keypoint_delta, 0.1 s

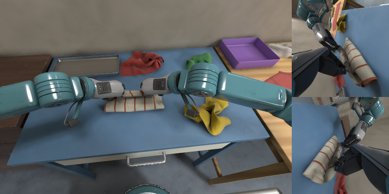R 17 406 322, -8 83 55, -99 -10 1, 0, tips 15 37 124, 22 48 125, 4 49 125. L -110 406 311, -4 83 55, -98 9 -20, 0, tips 14 -37 126, 19 -50 125, 5 -48 126. Base. Head -6 54. Camera 1261, 0 81 58, 100 0 0

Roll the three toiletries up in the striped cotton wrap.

R501508484500495507500496507t502515495i498491496m500497498 L501508484496496507505495507t503481493i500511495m500506496 B500500500
